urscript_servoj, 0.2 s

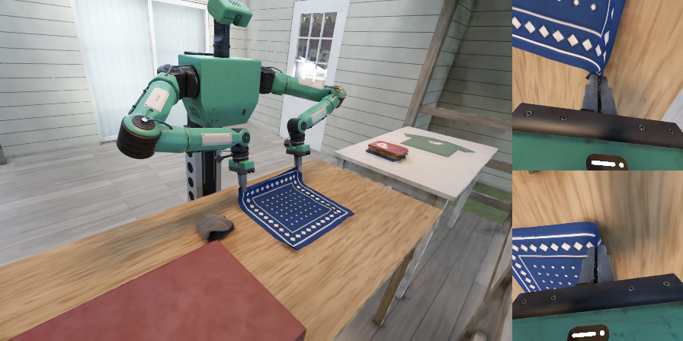R joints 74 39 -105 132 -129 83 9, 408 -126 876, 23 -1 -97, -97 1 -23, 2. L joints 77 55 -108 135 -130 75 -2, 408 217 877, 23 0 -97, -97 0 -23, 2. Torso joints 682. Base. Camera 1084 -690 1391, -66 61 -44, 65 75 7
servoj([1.2964, 0.6825, -1.8265, 2.2985, -2.2539, 1.4438, 0.1560]) # right
rq_move(250) # right
servoj([1.3453, 0.9671, -1.8931, 2.3616, -2.2741, 1.3075, -0.0334]) # left
rq_move(251) # left
set_torso([0.682])
set_base([0.000, 0.000, 0.0000])

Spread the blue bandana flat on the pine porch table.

servoj([1.2172, 0.6690, -1.8907, 2.3161, -2.4028, 1.4454, 0.2219]) # right
rq_move(251) # right
servoj([1.2598, 0.9647, -1.9550, 2.3812, -2.4431, 1.2889, 0.0466]) # left
rq_move(247) # left
set_base([0.000, 0.000, -0.0003])
